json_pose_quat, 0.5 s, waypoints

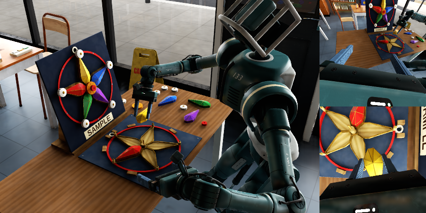R 484 -201 83, 20 45 -87, 92 -39 1, 52. L 437 421 289, 50 -79 -36, -87 -48 -13, 110. Base. Camera 470 1161 975, -4 -85 -53, -100 6 -1
{"right": {"position": [0.484, -0.201, 0.083], "rotation": [0.139, -0.805, -0.535, -0.215], "gripper": 0.052}, "left": {"position": [0.437, 0.421, 0.289], "rotation": [0.241, 0.692, -0.447, 0.514], "gripper": 0.110}, "base": [0.000, 0.000, 0.000]}

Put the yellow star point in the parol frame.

{"right": {"position": [0.501, -0.152, 0.083], "rotation": [0.197, -0.613, -0.747, -0.166], "gripper": 0.048}}
